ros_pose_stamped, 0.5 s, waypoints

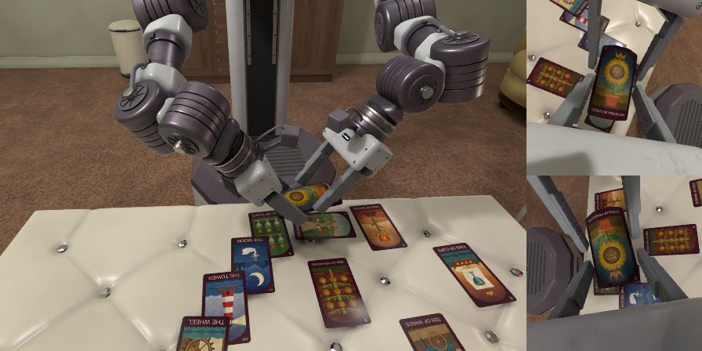R 568 -25 84, -10 61 -79, 99 17 0, 73. L 562 9 96, 11 -60 -79, -98 -18 0, 65. Camera 941 -122 440, -78 10 -61, 13 99 1
right_pose: {position: {x: 0.5676, y: -0.0246, z: 0.0838}, orientation: {x: -0.609, y: -0.723, z: -0.211, w: 0.250}}
right_gripper: {position: 0.0725}
left_pose: {position: {x: 0.5615, y: 0.0088, z: 0.0960}, orientation: {x: 0.726, y: -0.606, z: 0.249, w: 0.208}}
left_gripper: {position: 0.0647}

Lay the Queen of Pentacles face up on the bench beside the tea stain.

right_pose: {position: {x: 0.5675, y: -0.0248, z: 0.0846}, orientation: {x: -0.609, y: -0.723, z: -0.210, w: 0.250}}
right_gripper: {position: 0.0650}
left_pose: {position: {x: 0.5617, y: 0.0089, z: 0.0959}, orientation: {x: 0.727, y: -0.606, z: 0.249, w: 0.207}}
left_gripper: {position: 0.0637}
